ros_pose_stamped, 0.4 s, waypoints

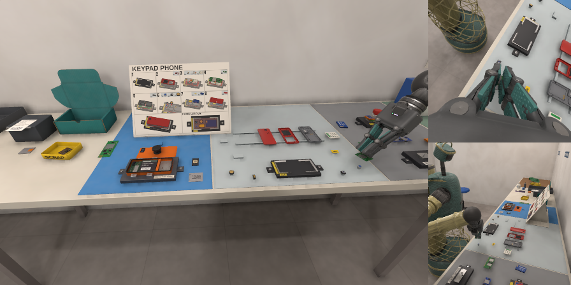R 493 -652 86, 0 58 -81, 100 -1 -1, 8. Base. Camera 135 -53 471, 79 -23 -56, -29 -96 -2
pose: {position: {x: 0.4935, y: -0.6518, z: 0.0863}, orientation: {x: -0.679, y: -0.669, z: -0.215, w: 0.216}}
gripper: {position: 0.0081}
base: {forward: 0.0000, left: 0.0000, turn_left: 0.000}

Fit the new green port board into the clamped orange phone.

pose: {position: {x: 0.5388, y: -0.5098, z: 0.1008}, orientation: {x: -0.703, y: -0.642, z: -0.223, w: 0.208}}
gripper: {position: 0.0055}
base: {forward: 0.0000, left: 0.0001, turn_left: 0.000}
